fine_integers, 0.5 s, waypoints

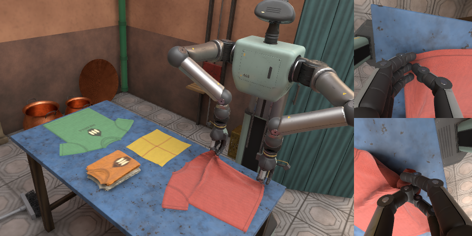R 350 -47 872, 0 0 -100, -96 27 0, 0, tips 0 3 141, 23 -12 140, 0 18 150, -23 -11 140. L 357 220 845, -1 0 -100, 100 8 -1, 0, tips 0 6 145, 23 -4 147, 0 -8 148, -23 -3 147. Base. Camera 1434 511 1716, -70 -53 -48, -63 77 6
35012,-4678,87222,-18936,25026,45,0,0,321,14094,2303,-1207,14000,0,1780,14980,-2303,-1143,14048,35714,21973,84451,-21271,-23026,92,0,0,597,14494,2303,-361,14670,0,-820,14841,-2303,-321,14664,0,0,0

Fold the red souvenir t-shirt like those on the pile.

35011,-4676,87224,-18900,25020,47,0,0,1865,13054,2303,-1253,13955,0,-733,13955,-2303,-1283,13962,35805,21945,84265,-21241,-22972,178,2955,0,2567,14493,2303,-2393,14656,0,-2410,14614,-2303,-2446,14644,25,-46,0
